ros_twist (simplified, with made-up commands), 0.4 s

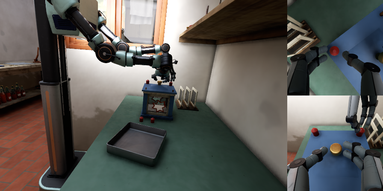R 593 28 259, -1 83 -56, 100 1 0, 34, tips 0 -25 145, 12 26 146, -12 26 146. L 683 129 246, 24 -24 -94, -70 -72 0, 33, tips 0 25 145, 12 -25 146, -12 -25 146. Base. Camera 484 -992 437, 1 96 -28, 100 2 7

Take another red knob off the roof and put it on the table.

right_twist: {linear: {x: -0.002, y: 0.021, z: -0.040}, angular: {x: 0.00, y: 0.00, z: 0.00}}
right_gripper: {position: 0.024}
right_thumb: {thumb_x: 0.000, thumb_y: -0.010, thumb_z: 0.010}
right_index: {index_x: 0.000, index_y: 0.001, index_z: 0.006}
right_middle: {middle_x: 0.000, middle_y: 0.016, middle_z: 0.006}
left_twist: {linear: {x: 0.007, y: -0.008, z: -0.059}, angular: {x: 0.00, y: 0.00, z: 0.00}}
left_gripper: {position: 0.011}
left_thumb: {thumb_x: 0.000, thumb_y: 0.005, thumb_z: 0.008}
left_index: {index_x: 0.000, index_y: 0.003, index_z: 0.006}
left_middle: {middle_x: 0.000, middle_y: -0.002, middle_z: 0.006}
cmd_vel: {linear: {x: 0.000, y: 0.000}, angular: {z: 0.000}}
